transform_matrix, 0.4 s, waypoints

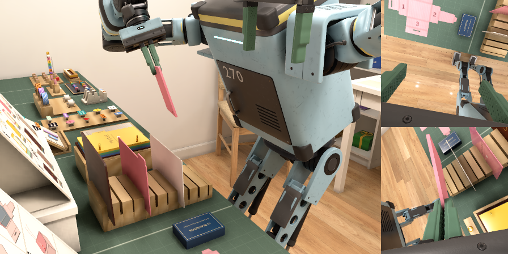R 372 -29 298, -9 58 -81, 93 -25 -28, 4. L 330 353 402, 0 0 -100, 0 -100 0, 110. Base. Camera 738 810 506, -45 -81 -38, -87 49 0
right matrix: 0.359 0.929 -0.090 0.372 0.780 -0.246 0.575 -0.029 0.512 -0.277 -0.813 0.298; gripper: 0.004
left matrix: 1.000 -0.001 -0.003 0.330 -0.001 -1.000 -0.004 0.353 -0.003 0.004 -1.000 0.402; gripper: 0.110
base: 0.000 0.000 0.000

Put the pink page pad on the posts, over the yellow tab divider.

right matrix: 0.708 0.703 -0.067 0.413 0.460 -0.388 0.799 -0.110 0.536 -0.596 -0.598 0.295; gripper: 0.000
left matrix: 1.000 -0.001 -0.004 0.329 -0.001 -1.000 -0.003 0.354 -0.004 0.003 -1.000 0.402
